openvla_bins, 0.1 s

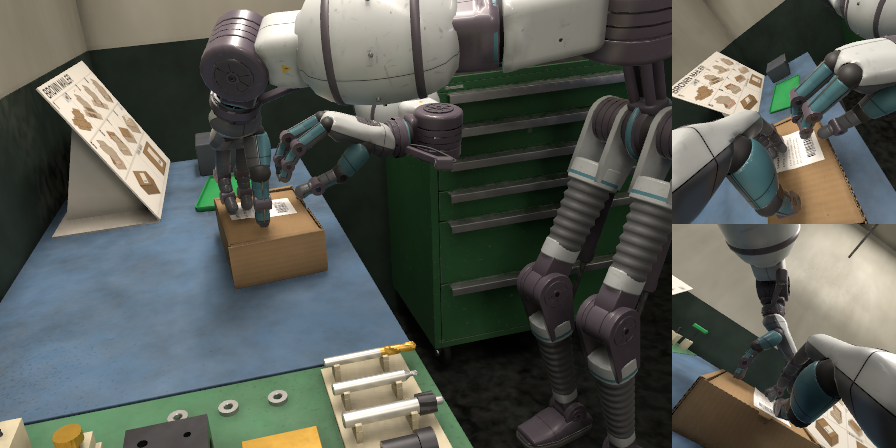R -63 -69 946, -74 67 7, -63 -65 -43, 19, tips 21 38 153, 30 77 154, 6 78 154. L -127 -26 900, 10 94 33, 47 24 -85, 69, tips 22 -13 153, 30 -102 155, 6 -102 154. Base. Camera 1243, -9 -92 -38

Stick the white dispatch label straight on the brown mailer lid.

139 114 134 128 121 121 42 128 128 128 128 128 128 128 128 128 128 120 124 123 133 127 153 128 128 128 128 128 128 128 128 128 128 128 128
